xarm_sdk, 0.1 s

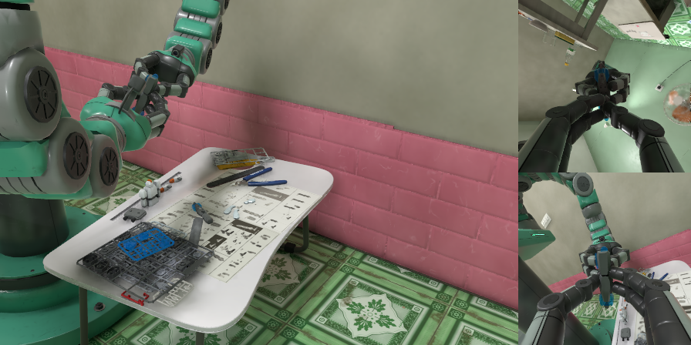R 418 -229 595, -3 100 0, 87 3 -50, 10, tips 0 -13 145, 12 12 145, -12 15 146. L 425 -198 605, 4 -100 0, 93 4 -38, 0, tips 0 6 145, 12 -8 147, -12 -7 146. Camera 705 -923 835, -13 88 -45, 99 15 0
right.set_servo_cartesian([418.0, -228.6, 594.6, -89.7, -60.0, 1.6])
right.set_gripper_position(66)
right.move_thumb(0.0, -13.1, 145.3)
right.move_index(11.5, 12.4, 145.4)
right.move_middle(-11.5, 15.3, 146.1)
left.set_servo_cartesian([424.7, -198.1, 605.3, -89.9, 67.9, -177.5])
left.set_gripper_position(0)
left.move_thumb(0.0, 5.7, 144.9)
left.move_index(11.5, -7.8, 146.6)
left.move_middle(-11.5, -6.7, 146.0)

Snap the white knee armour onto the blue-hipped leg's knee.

right.set_servo_cartesian([417.6, -225.4, 595.2, -89.5, -60.0, 1.6])
right.set_gripper_position(0)
right.move_thumb(0.0, 11.1, 133.0)
right.move_index(11.5, -5.8, 137.5)
right.move_middle(-11.5, -6.6, 136.2)
left.set_servo_cartesian([424.0, -195.2, 605.3, -89.4, 67.9, -177.0])
left.move_thumb(0.0, -17.3, 130.9)
left.move_index(11.5, 12.9, 136.0)
left.move_middle(-11.5, 9.9, 137.1)
